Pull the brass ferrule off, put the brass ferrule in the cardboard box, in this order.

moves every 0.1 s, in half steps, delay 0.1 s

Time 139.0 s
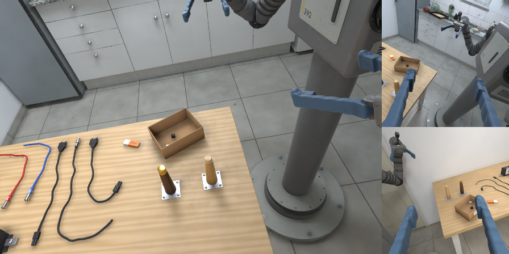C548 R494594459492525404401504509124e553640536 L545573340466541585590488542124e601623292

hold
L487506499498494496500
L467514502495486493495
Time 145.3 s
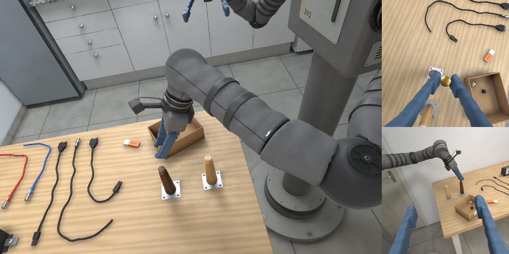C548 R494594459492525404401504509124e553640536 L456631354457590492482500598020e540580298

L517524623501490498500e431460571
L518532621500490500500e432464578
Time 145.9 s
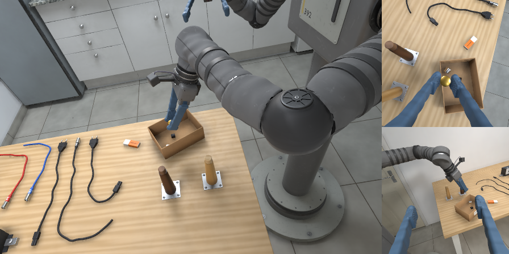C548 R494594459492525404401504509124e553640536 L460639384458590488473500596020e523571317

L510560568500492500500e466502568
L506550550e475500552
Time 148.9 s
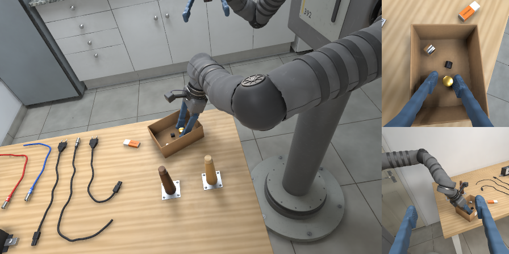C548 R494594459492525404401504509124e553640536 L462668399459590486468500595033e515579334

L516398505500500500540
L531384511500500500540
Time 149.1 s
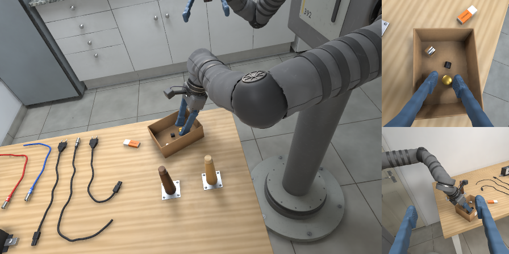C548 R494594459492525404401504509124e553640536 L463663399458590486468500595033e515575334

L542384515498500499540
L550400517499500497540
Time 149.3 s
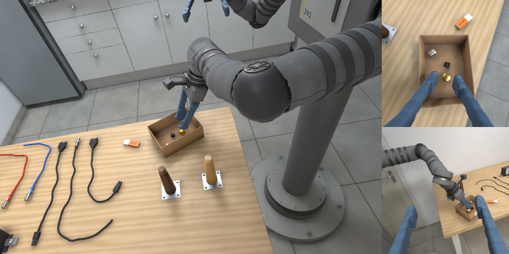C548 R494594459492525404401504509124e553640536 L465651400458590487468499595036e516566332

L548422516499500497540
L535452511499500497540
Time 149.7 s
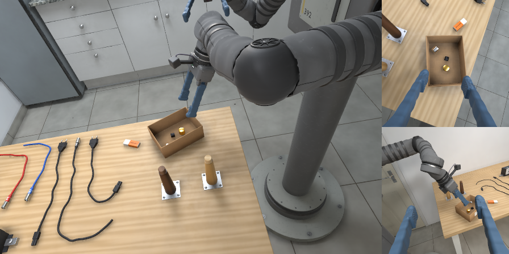C548 R494594459492525404401504509124e553640536 L472639402459590487469500595073e516559332

L502498501500500500540
L500500500500500500519
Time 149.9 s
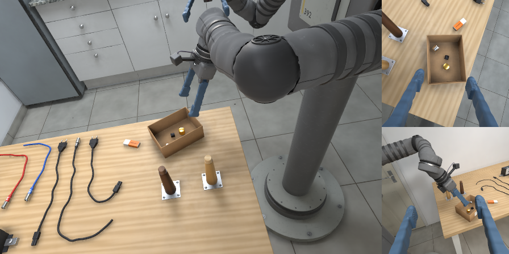C548 R494594459492525404401504509124e553640536 L473638402458590487469500595104e516559332

hold
hold
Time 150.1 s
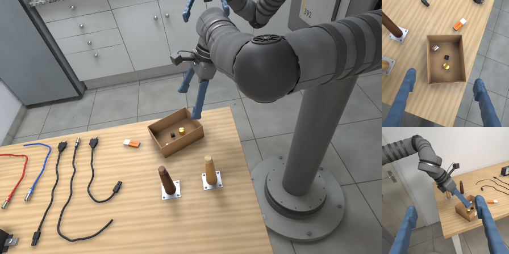C548 R494594459492525404401504509124e553640536 L473638402459590487469500595123e516559332

hold
hold
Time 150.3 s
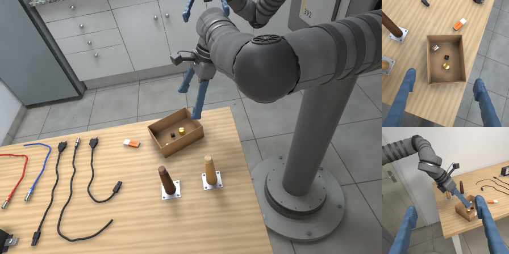C548 R494594459492525404401504509124e553640536 L473638402458590487469500595123e516559332

hold
hold
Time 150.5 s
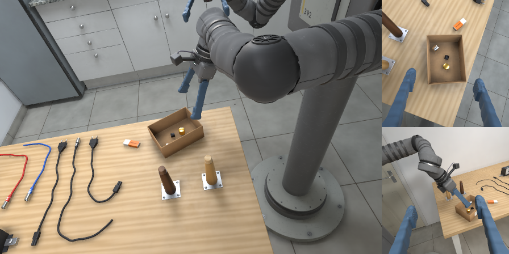C548 R494594459492525404401504509124e553640536 L473638402458590487469500595123e516559332

hold
hold
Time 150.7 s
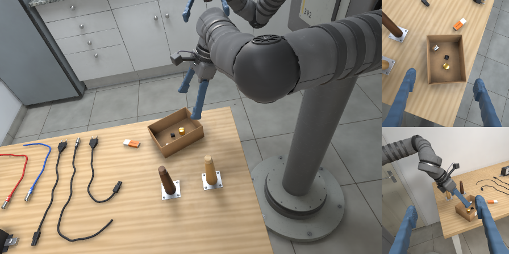C548 R494594459492525404401504509124e553640536 L473638402458590487469500595123e516559332

hold
hold
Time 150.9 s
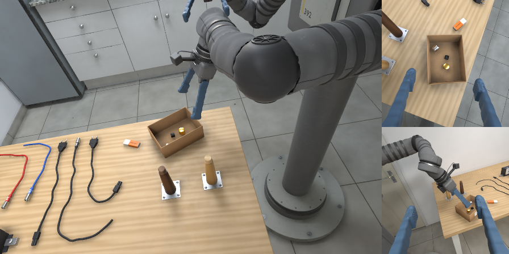C548 R494594459492525404401504509124e553640536 L473638402459590487469500595123e516559332

done
